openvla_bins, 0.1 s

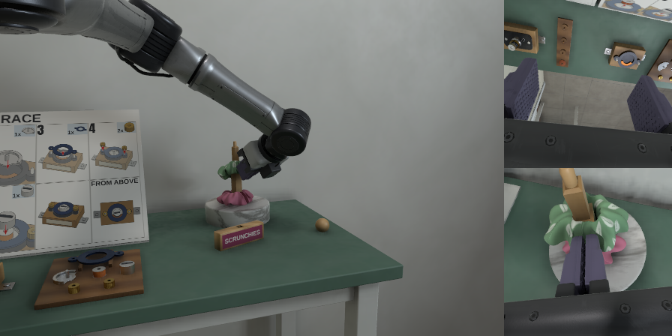R -16 6 920, -55 45 71, 74 -13 66, 2. L -641 -145 621, 1 98 18, 95 -7 30, 94. Camera 298, -1 -98 -18

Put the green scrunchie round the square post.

129 132 129 128 128 128 0 128 128 128 128 128 128 255
